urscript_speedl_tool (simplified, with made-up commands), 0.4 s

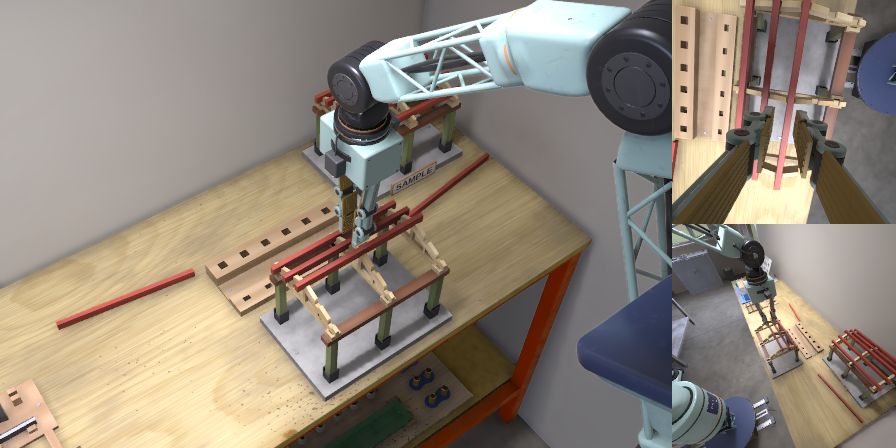R 62 1095 963, 0 100 0, 61 1 -80, 26. Base. Camera 1379, 2 75 66, 100 -3 0

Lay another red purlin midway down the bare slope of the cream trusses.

speedl(in_tool([0.211, -0.085, 0.010, 0.01, 0.00, -0.07]), a=5)
rq_move(217)
set_base([0.000, 0.000, 0.000])
